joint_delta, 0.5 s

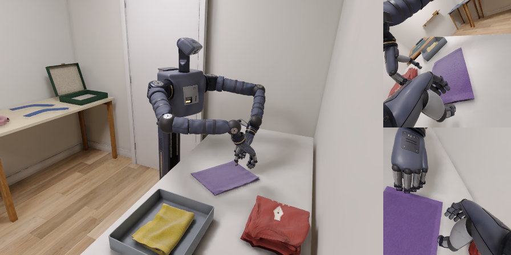R joints 73 28 -77 75 80 -63 -13, 615 -83 115, -9 -14 -99, 53 83 -16, 49, tips 15 15 124, 21 79 126, 4 79 126, -13 80 122, -28 82 109. L joints 82 40 -108 97 111 -31 -43, 494 57 69, 1 -10 -99, -13 99 -10, 37, tips 15 -21 124, 21 -73 125, 4 -73 125, -13 -74 122, -27 -75 109. Torso joints 712. Base. Camera 1260 -1030 742, -69 63 -36, 67 74 2

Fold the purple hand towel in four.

R512450501459546452372499t500500500i500500500m500500500r500500500l500500500 L437462548458575409294501t500500500i500500500m500499500r500500500l500500500 T498 B500500500
